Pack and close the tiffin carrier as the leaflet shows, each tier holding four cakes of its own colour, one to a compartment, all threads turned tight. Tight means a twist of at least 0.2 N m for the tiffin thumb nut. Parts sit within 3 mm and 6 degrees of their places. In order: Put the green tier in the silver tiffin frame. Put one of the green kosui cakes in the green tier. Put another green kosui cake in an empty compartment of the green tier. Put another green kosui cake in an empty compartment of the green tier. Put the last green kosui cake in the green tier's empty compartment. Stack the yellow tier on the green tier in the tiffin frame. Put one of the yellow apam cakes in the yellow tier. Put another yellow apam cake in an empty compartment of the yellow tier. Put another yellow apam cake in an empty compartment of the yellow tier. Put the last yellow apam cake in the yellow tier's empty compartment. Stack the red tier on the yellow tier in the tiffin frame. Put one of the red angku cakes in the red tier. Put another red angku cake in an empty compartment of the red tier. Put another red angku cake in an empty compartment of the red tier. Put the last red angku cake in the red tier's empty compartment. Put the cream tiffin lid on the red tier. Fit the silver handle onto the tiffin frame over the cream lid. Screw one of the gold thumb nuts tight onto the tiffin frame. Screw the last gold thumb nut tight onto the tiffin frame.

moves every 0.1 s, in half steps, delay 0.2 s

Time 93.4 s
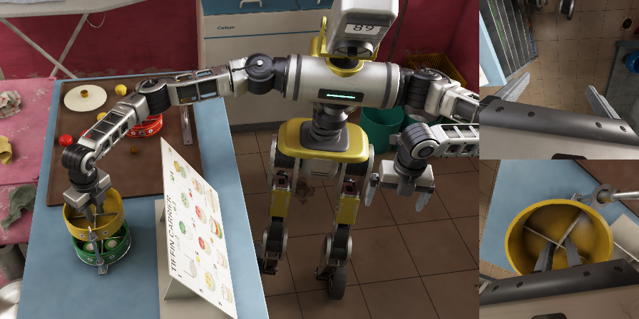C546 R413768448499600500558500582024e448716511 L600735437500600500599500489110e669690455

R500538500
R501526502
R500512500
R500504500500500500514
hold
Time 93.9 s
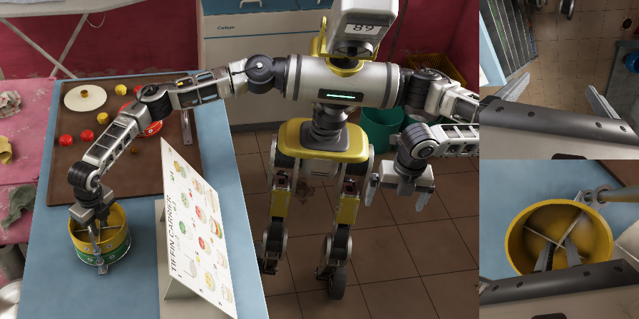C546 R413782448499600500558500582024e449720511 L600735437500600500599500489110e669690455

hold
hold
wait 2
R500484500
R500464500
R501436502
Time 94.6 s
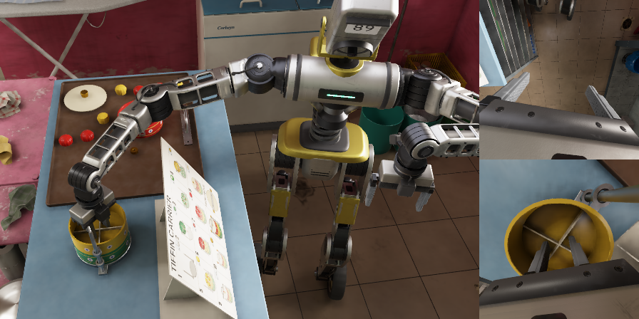C546 R413782448500600500558500582038e449720511 L600735437500600500599500489110e669690455

R503416507
R507410529
R512420553500500500518
R518450581500498500500
R524478598502494499500
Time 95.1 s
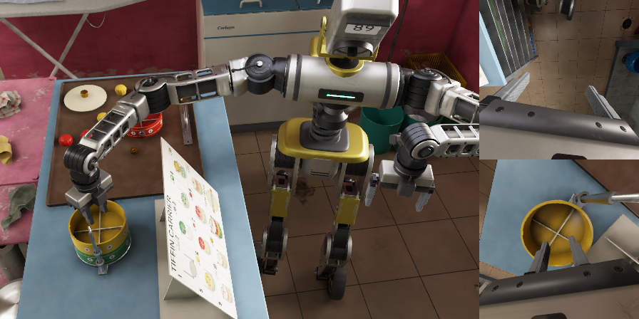C546 R414765451499600500558501582038e447715515 L600735437500600500599500489110e669690455

R525496604503482501500
R526502601503470503500e512450605
R525506600503462503500e522452597
R524506598503462503500e530450591
R521506599503462503500e538452588
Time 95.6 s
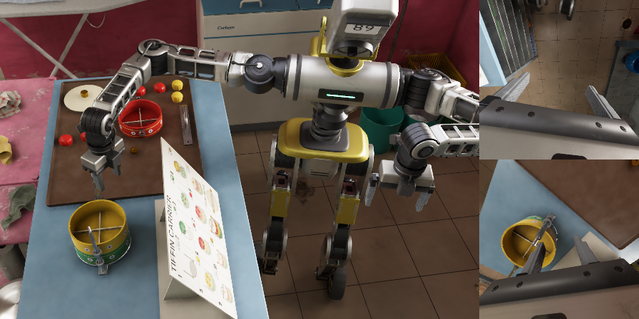C546 R419758475497600501547501588056e447702542 L600735437500600500599500489110e669690455

R515506597501462504500e543460584
R508510595502462506500e544470577
R501512594502462506500
R492514591500464504500
R485514589500464504500
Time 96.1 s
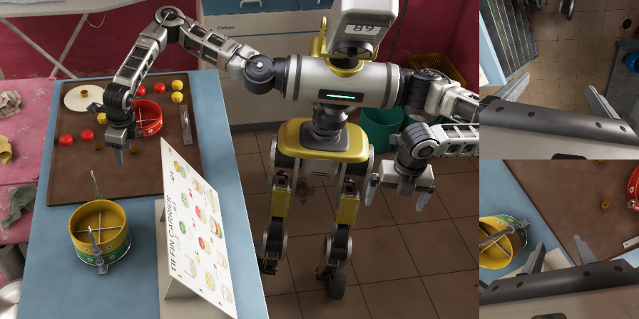C546 R424760501492600501514500599056e457691565 L600734437500600500599500489110e669690455

R475518587500462506500
R468520585500462506500e541508546
R461522583498462507500e535518540
R454524582498462507500e527522532
R450526581498462507500e521528526
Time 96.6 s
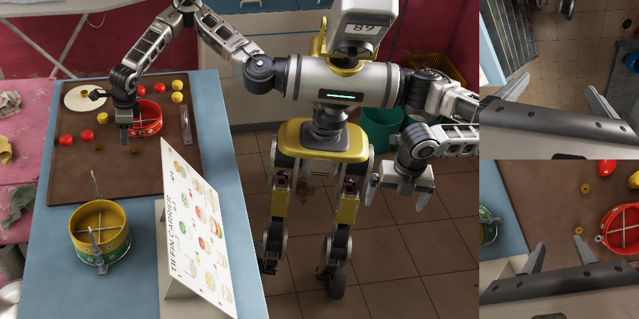C546 R419765524487599497480500598056e469689580 L600735437500600500599500489110e669690455

R447528580500462504500
R447528580498462505500
R447528580498462505500
R447526580498462507500
R449526579496462506500
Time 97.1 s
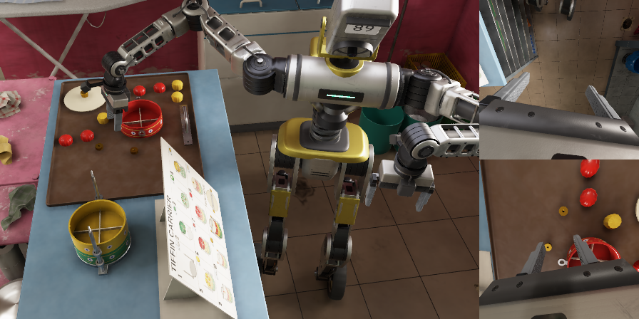C546 R406772546485598490447501585056e474697587 L600735437500600500599500489110e669690455

R449528579496462506500
R452530576498464505500
R458536563498468505500
R467542549497474503500
R480544531499484503500
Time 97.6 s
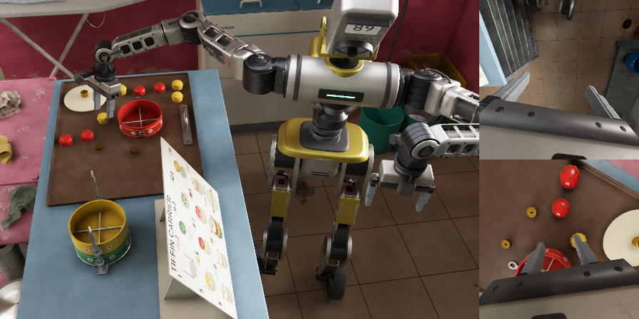C546 R393779567485597481422501563056e471709585 L600735437500600500599500489110e669690455

R491538516
R496522506
hold
hold
hold
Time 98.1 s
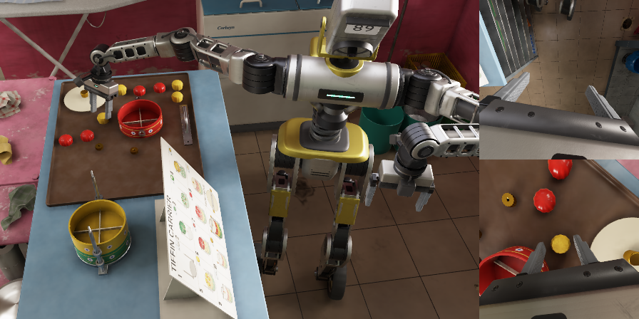C546 R388789574486596477415500552056e465718578 L600735437500600500599500489110e669690455

R502510499
R502522499500500500497
R502528499500500500496
R500524500
R500514500500500500497
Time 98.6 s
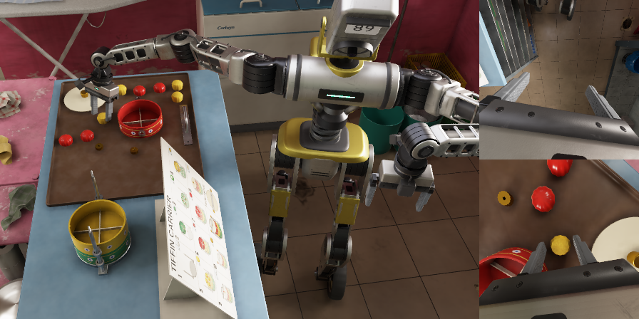C546 R388792574486596478415500553052e465719578 L600735437500600500599500489110e669690455

hold
R500500500500500500497
hold
R500500500500500500497
hold
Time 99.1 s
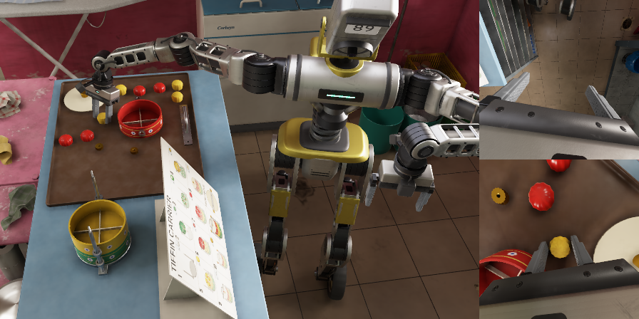C546 R388794574486597478415500553046e464721577 L600735437500600500599500489110e669690455

R500500500500500500497
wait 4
R500500500500500500497
R500500500500500500496
R500500500500500500509
R500500500500500500497
R500500500500500500496
R500500500500500500509
R500500500500500500497
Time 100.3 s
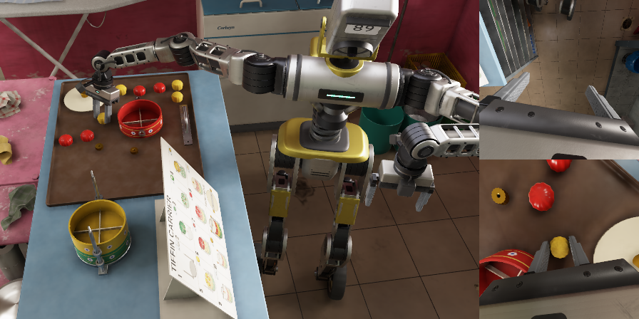C546 R388794574486597478415500553038e464721577 L600735437500600500599500489110e669690455

R500500500500500500496
R500500500500500500509
R500500500500500500497
hold
R500490500500500500509
R500476500
R502452499500500500497e508478516
R503426492500500500509
R513418473500498500500
R525430443500494500500
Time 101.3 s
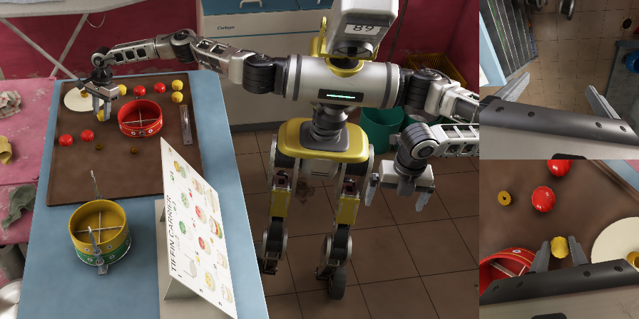C546 R388789574486597478415500553037e465719579 L600735437500600500599500489110e669690455

R535448418500486500500
R540462403499476498500
R543470398497468499500e507486506
R545474399497464499500
R544474402500464500500
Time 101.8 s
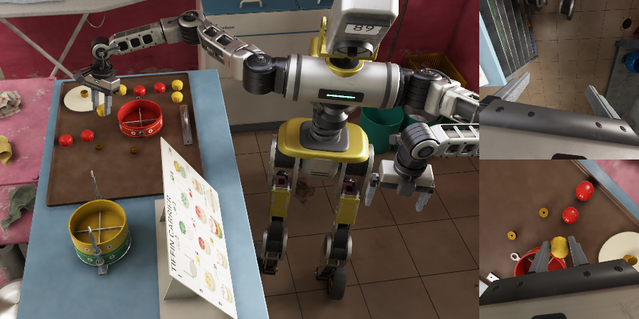C546 R395772558488597477410499544037e471706585 L600735437500600500599500489110e669690455

R543474400500464500500
R544474397499464498500
R543474400499464498500e480494480
R543474400499464498500e473502474
R539472400498464501500
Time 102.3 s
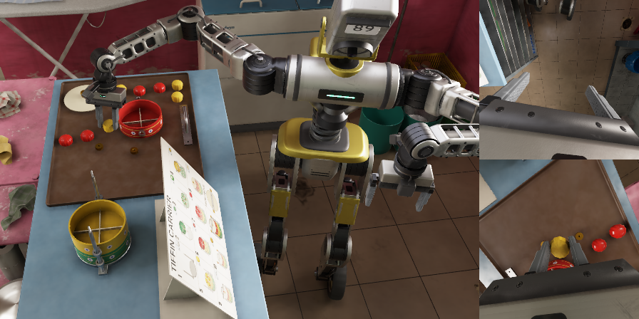C546 R407765532496597475401500513037e469702583 L600735437500600500599500489110e669690455

R536472398500464500500
R532472398500464500500
R527472396500464500500
R522470395499466498500e454512430
R518470395499466498500
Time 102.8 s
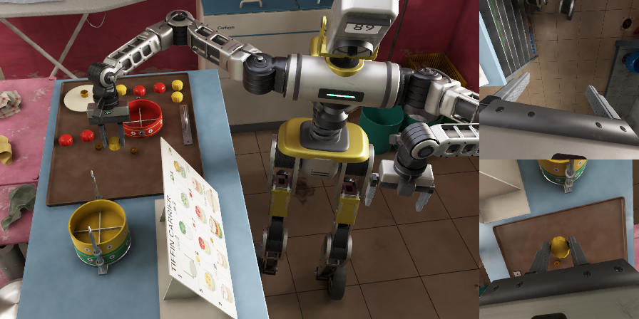C546 R417758505505597475402500479037e460701573 L600735437500600500599500489110e669690455

R511470395498464501500
R510470396501464502500
R508470396500466500500
R505470395500466500500
R505470395498464501500
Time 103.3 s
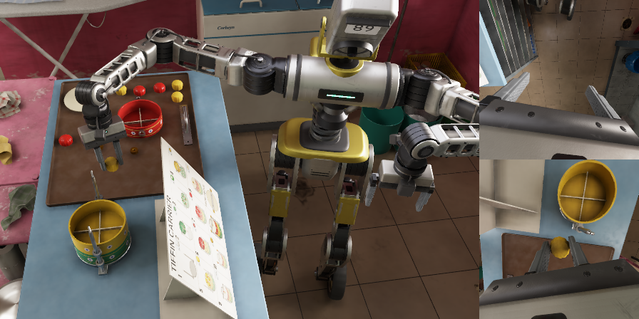C546 R421750477513597478414500449037e449704551 L600735437500600500599500489110e669690455

R506470397498466501500
R503472402499468503500
R504476419501472502500
R504484443501480502500
R501490468498490501500
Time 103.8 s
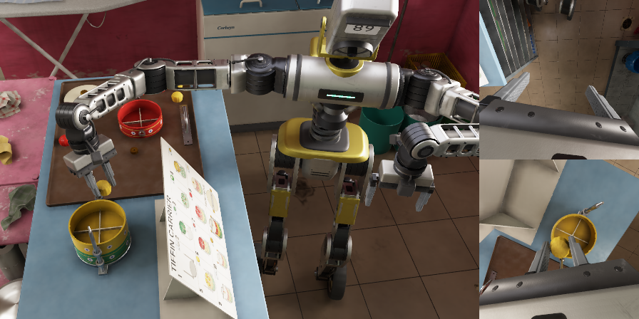C546 R422742450520596483434500425037e446708520 L600735437500600500599500489110e669690455

R499496487498496501500
hold
hold
hold
R500514500
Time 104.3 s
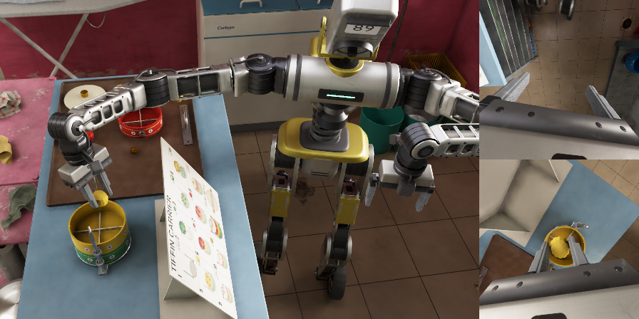C546 R423740441521597485442500418037e448707508 L600735437500600500599500489110e669690455

R500530500
R500554500
R500574500502500499500
R500590500
R500596500
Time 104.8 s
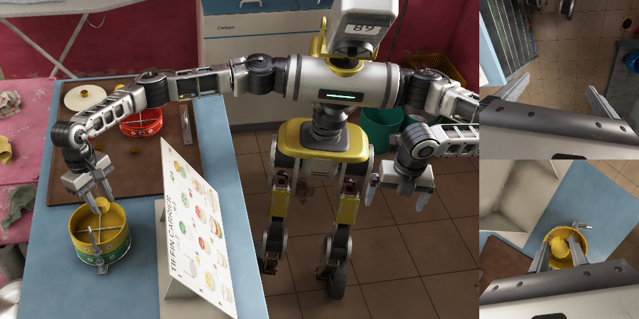C546 R423748441521597485442500418037e448709510 L600735437500600500599500489110e669690455

R500594500e500514511
R500586500e501514504
R498568501
R500552500
R500536500
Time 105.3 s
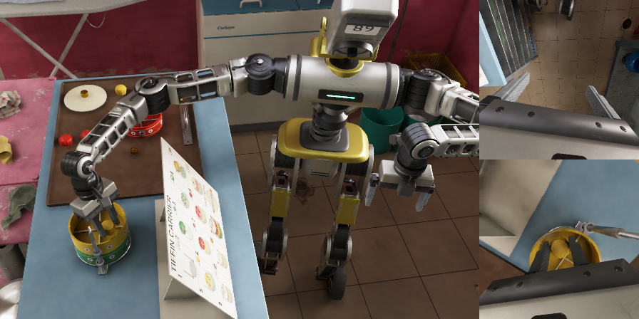C546 R423772441522597486442501418037e448714511 L600735437500600500599500489110e669691455

R500528500
R500516500
R500506500500502500510
hold
R500500500500500500500
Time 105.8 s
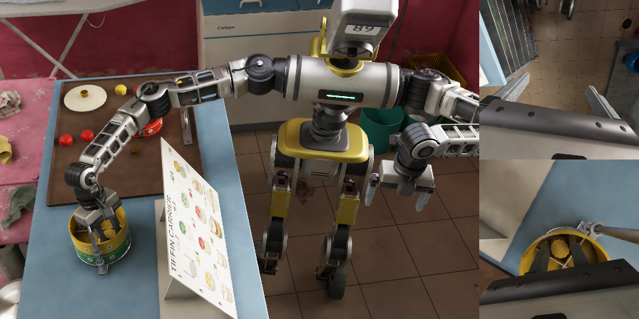C546 R423780441521597486442501418037e448717510 L600735437500600500599500489110e669690455

hold
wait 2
R500482500
R500462500
R499434503
R497414508
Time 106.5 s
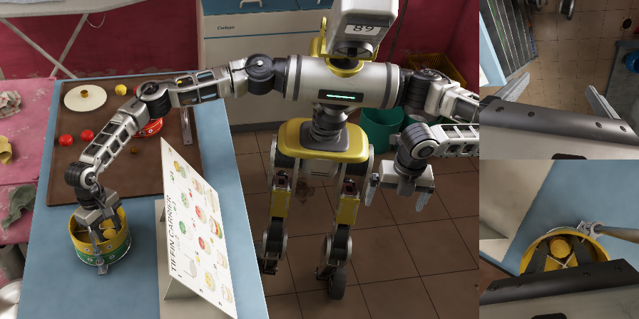C546 R423779441522597486442501419047e448717510 L600735437500600500599500489110e669690455

R488406526
R477412547500500500510
R467430570
R460448586501502502500
R457460595503504503500
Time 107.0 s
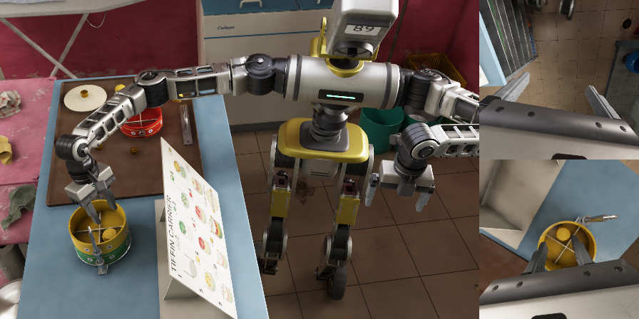C546 R420758446521597485442500419056e446711516 L600735437500600500599500489110e669690455

R457468600507506506500
R459478601507508508500
R465486605507510508500
R471496609507510508500
R476504610507510508500
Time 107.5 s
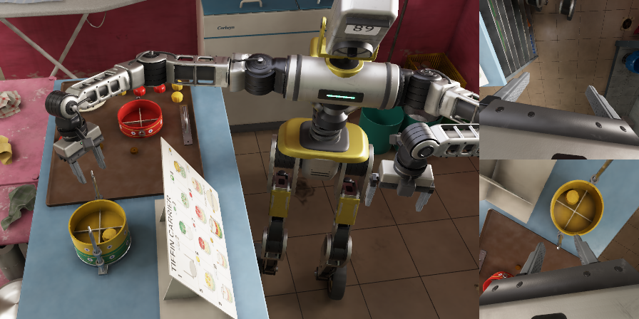C546 R410747471516598487438500421057e445707533 L600735437500600500599500489110e669690455

R479512608507508508500e519490578
R484520609507508508500
R490526609507510506500
R493530610507510506500
R494530609507508508500
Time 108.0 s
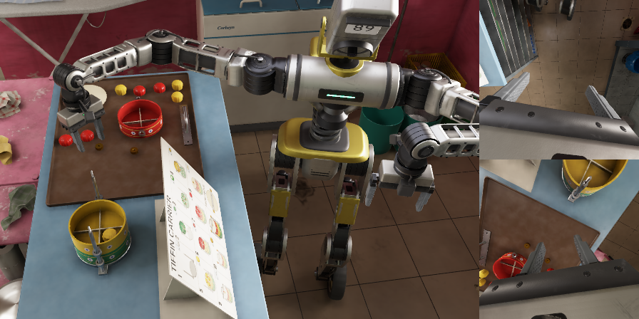C546 R403749500508599492432500427057e450703555 L600735437500600500599500489110e669690455

R494530609509508507500e536496561
R493530610508508505500e535500553
R492532608507510506500e536498549
R493532610507510508500e534500545
R494530609509508507500e532504539
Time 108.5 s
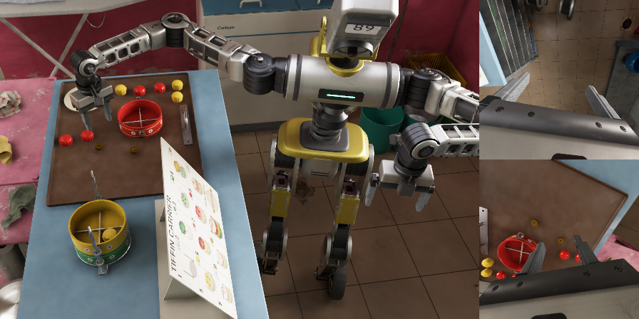C546 R402757530501600499426500433057e459701572 L600735437500600500599500489110e669690455

R494530609508508505500e532502535
R494530607508508505500e531504531
R493530610508508505500e527506526
R492530608508508505500e526510522
R493530610509510507500e520516520
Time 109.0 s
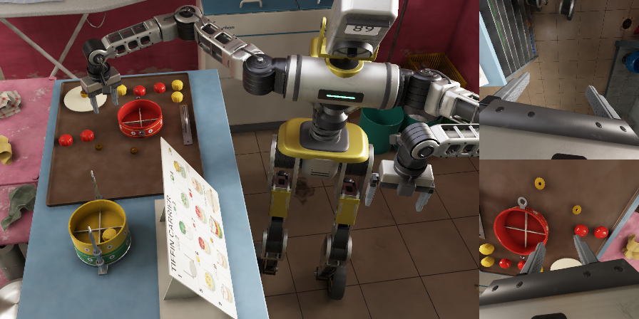C546 R400765559496600506421500439057e468702583 L600735437500600500599500489110e669690455

R494530609509510507500
R494530609508508505500
R494530609508508505500
R494530609509510507500
R494532607509510507500
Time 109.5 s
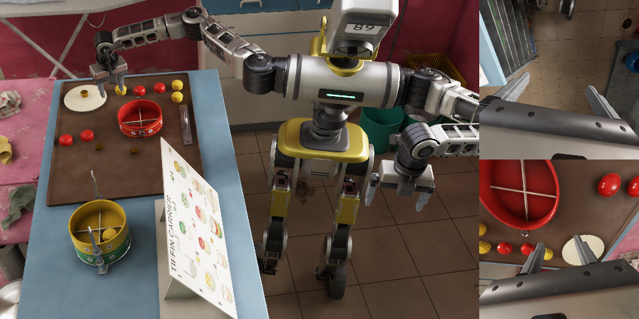C546 R398773588491599514416500446057e473705587 L600735437500600500599500489110e669690455

R494540596508508505500
R496548579508506503500
R497548548
R497540520
R497522503
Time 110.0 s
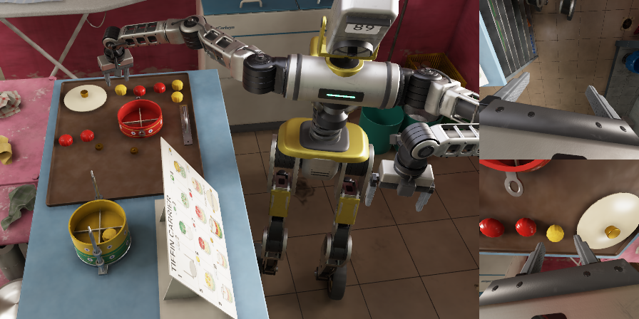C546 R397783614488597522412500452057e472713586 L600735437500600500599500489110e669690455

hold
R499500498
hold
R500502500
R502512499
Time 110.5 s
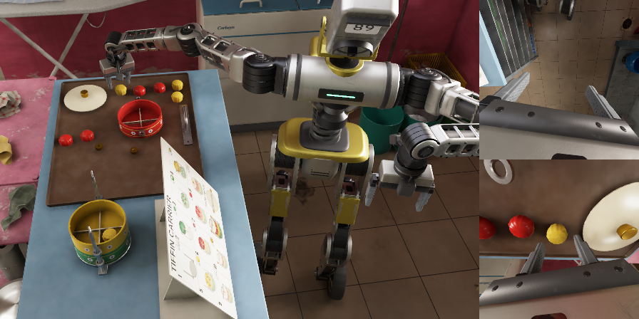C546 R397789617488597522412500452057e470717583 L600735437500600500599500489110e669690455

R502522499500500500497
R502526499
R500524500500500500497
R500514500
R500504500500500500497
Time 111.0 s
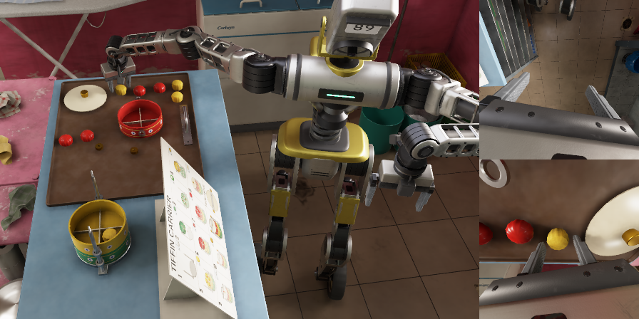C546 R397793617488597522412500452051e469719583 L600735437500600500599500489110e669690455

hold
R501500502500500500497
hold
R500500500500500500497
hold
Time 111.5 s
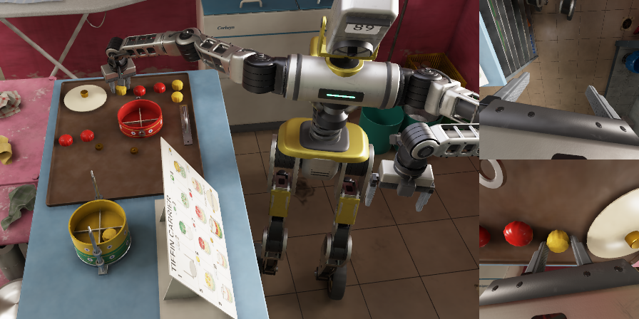C546 R397794617488597522412500452045e469721582 L600735437500600500599500489110e669690455

R500500500500500500497
R500500500
hold
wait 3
R500484500500500500497
R500464500500500500496e514484514
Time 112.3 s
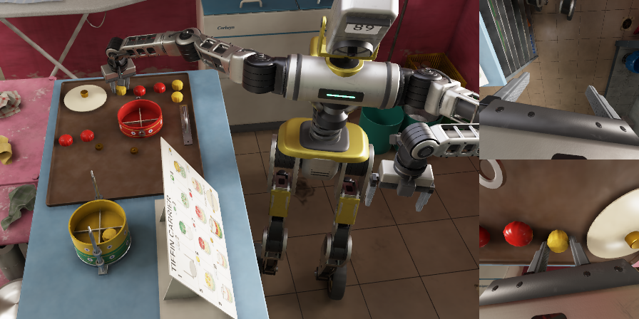C546 R397795617488597522412500452040e469721582 L600735437500600500599500489110e669690455

R502436495500502500509
R502418484500502500497
R505418457
R510430430500504500500
R513444410500512500509
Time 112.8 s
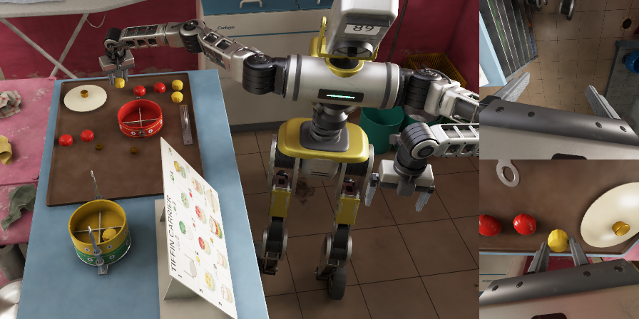C546 R397782616488597523412500453039e472713586 L600735437500600500599500489110e669690455

R515456400500518500500
R516464396497522499500e498464494
R514464396497522499500e492474490
R514462396499522498500e485476484
R514462396500522500500e480478480
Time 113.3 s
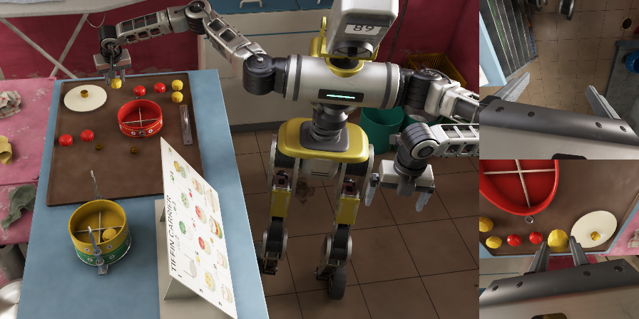C546 R401768592490596524407500463039e476699589 L600735437500600500599500489110e669690455

R516464396500524500500
R516462396500524500500
R514462396499522498500
R515462398497522499500
R515464398498522501500e467496463
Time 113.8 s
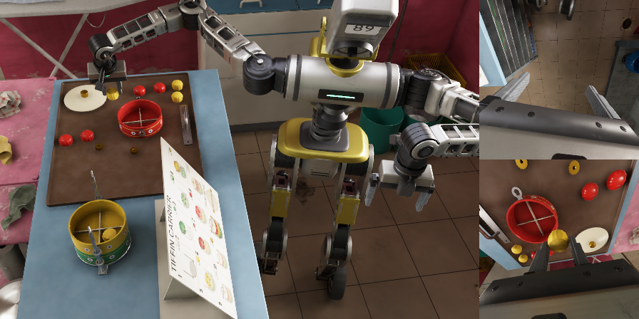C546 R405757565495596526401500484039e471693583 L600735437500600500599500489110e669690455

R517462397500522500500e463504459
R514462396500522500500
R514462396500522500500e463488443
R515462398500522500500e467472436
R515462398499522498500e471464430
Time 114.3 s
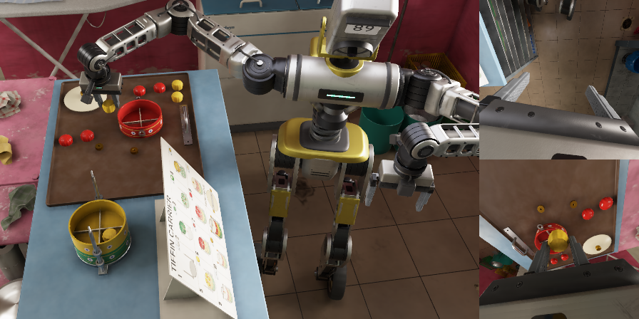C546 R409747537501597526400500504039e461691572 L600735437500600500599500489110e669690455

R516466396499524498500e473468425
R515470394500524500500e476474421
R514476392500522500500e479482418
R515482394498522501500e478498419
R514492407498520501500e481516432
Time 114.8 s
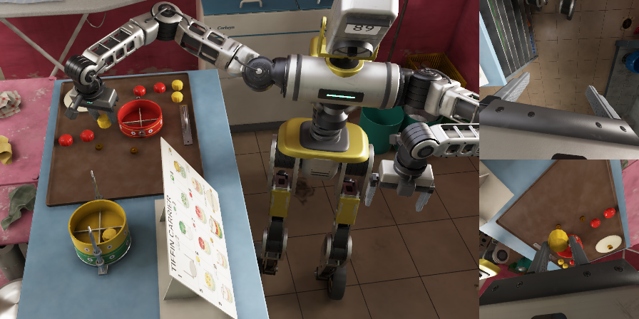C546 R412737510507596525403500525038e453684553 L600735437500600500599500489110e669690455

R509498424498516501500
R509500433498512501500
R509502434500512500500e499492442
R509506434500514500500e509468434
R510510430500514500500e517460427
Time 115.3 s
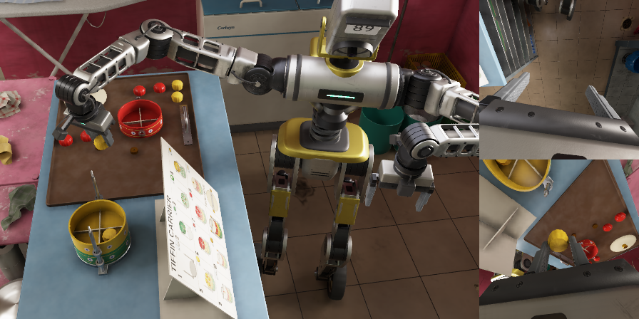C546 R416735487511597524409500541038e449687534 L600735437500600500599500489110e669690455

R509512424498514501500e518470418
R510514413498516501500
R512516418498516501500
R510512436498512501500
R505506464498506501500
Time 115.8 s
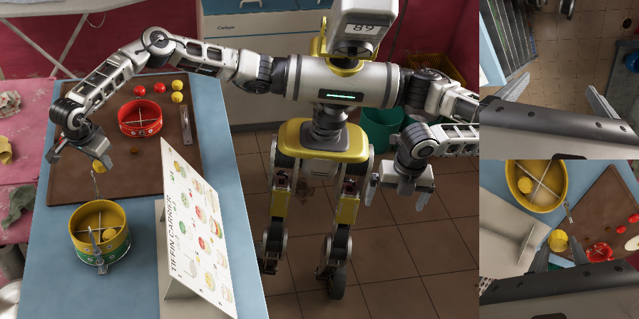C546 R418738467514596522415500553038e452680513 L600735437500600500599500489110e669690455

R501502485
hold
hold
hold
R501512502
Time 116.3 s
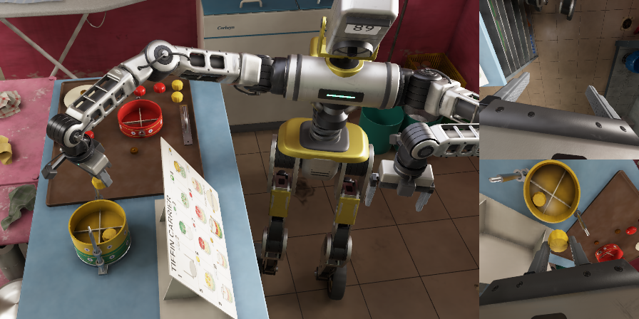C546 R420740458515597521418500558038e455681504 L600735437500600500599500489110e669690455

R500530500501502502500
R500554500
R500574500
R500590500
R499596498
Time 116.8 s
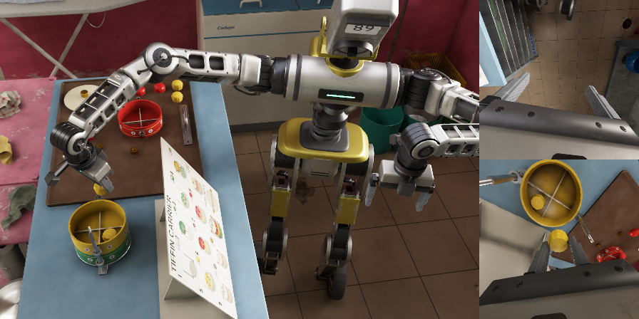C546 R420748458514597521419499558038e454682504 L600735437500600500599500489110e669690455

R500594500
R500586500
R500566500
R500550500500500500500
R500536500
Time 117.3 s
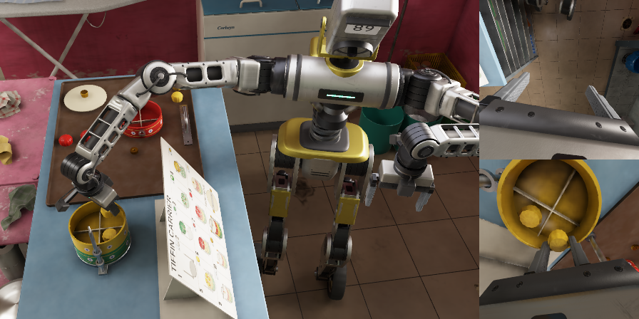C546 R420772458515597521419499558038e453692500 L600735437500600500599500489110e669690455

R499526498e509506479
R499514498e510498481
R500504500500500500510
R500500500500500500509
hold
